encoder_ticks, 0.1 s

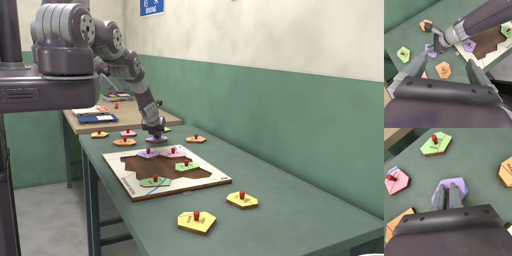R joints -49 97 9 32 131 7 44, 484 333 34, 40 61 -68, 83 -56 0, 13. L joints 58 26 21 131 84 43 -8, 319 319 252, 55 -40 -73, -69 -71 -13, 94. Torso joints 837. Base. Camera -36 -1005 431, 45 86 -25, 89 -46 2
1489,3147,2155,2409,3534,2127,2554,13,2711,2344,2286,3536,3000,2539,1958,94,837,0,0,2048

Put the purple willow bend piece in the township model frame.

1492,3024,2283,2417,3566,2140,2515,0,2711,2343,2286,3537,3001,2539,1957,94,837,0,0,2048
